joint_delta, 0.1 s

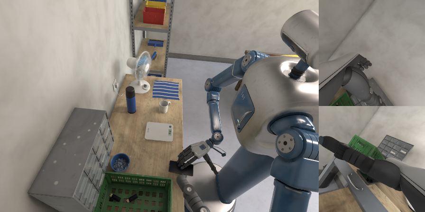R joints 13 36 -97 112 -69 -55 97, 329 62 879, 47 33 -82, 67 47 57, 99, tips 175 28 60, 30 149 177, 6 150 178, -18 150 173, -41 147 146. L joints 11 48 50 136 66 -82 94, 556 511 1636, 74 -65 -18, -66 -75 5, 136, tips 21 15 175, 30 -148 177, 6 -149 178, -18 -150 173, -40 -147 146. Torso joints 647. Camera 571 586 2041, 1 -67 -74, -100 -8 6

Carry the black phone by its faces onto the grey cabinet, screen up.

R501500488477425495564516t471471562i500495501m500494500r500495500l502497502 L501501500500500500501500 T499
